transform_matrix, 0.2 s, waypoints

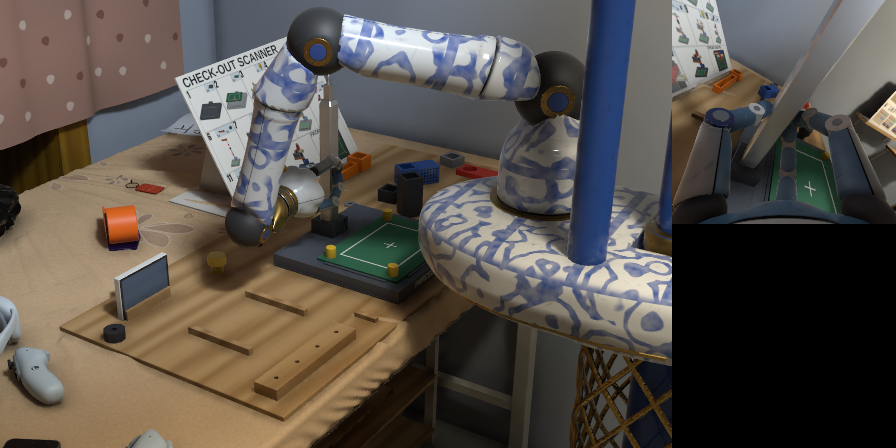R 475 -60 152, 2 -100 1, -100 -2 0, 17, tips 0 -23 146, 6 12 141, -6 12 141. Base. Camera -429 1369 829, 48 -77 -42, -85 -53 -1
matrix: -0.004 -1.000 0.016 0.475 0.012 -0.016 -1.000 -0.060 1.000 -0.004 0.012 0.152; gripper: 0.017; thumb: 0.000 -0.023 0.146; index: 0.006 0.012 0.141; middle: -0.006 0.012 0.141
base: 0.000 0.000 0.000

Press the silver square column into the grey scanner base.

matrix: -0.006 -1.000 0.018 0.475 0.010 -0.018 -1.000 -0.060 1.000 -0.006 0.010 0.141; gripper: 0.002; thumb: 0.000 0.007 0.130; index: -0.011 -0.007 0.125; middle: 0.011 -0.007 0.125
